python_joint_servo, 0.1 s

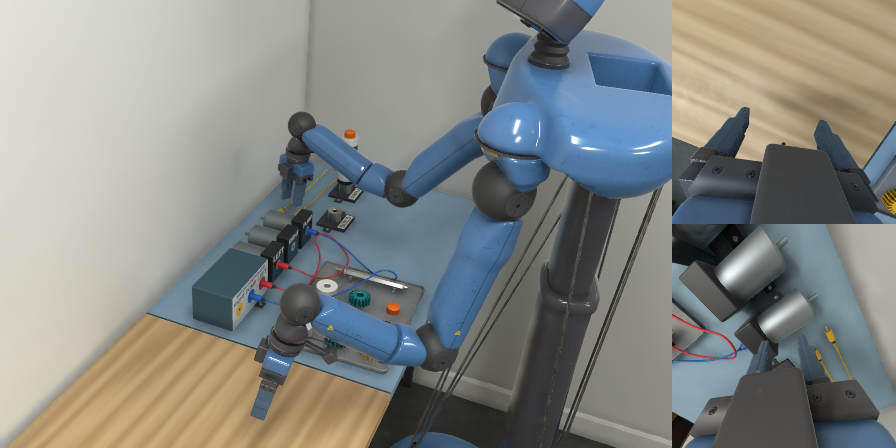R joints 15 31 83 3 -111 -70, 603 -349 976, 8 3 -100, 82 -57 5, 38. L joints 27 7 117 0 -109 -27, 459 406 966, 23 12 -97, 1 -99 -12, 94. Torso joints 726. Base. Camera 182 1439 2012, 14 -84 -52, -98 -20 7
right.servo_j([0.269, 0.549, 1.450, 0.052, -1.932, -1.215])
right.gripper.move(0.038)
left.servo_j([0.466, 0.127, 2.037, -0.001, -1.902, -0.466])
left.gripper.move(0.094)
torso.move(0.726)
base.move(0.000, 0.000, 0.000)

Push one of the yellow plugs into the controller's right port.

right.servo_j([0.347, 0.618, 1.304, 0.031, -1.896, -1.460])
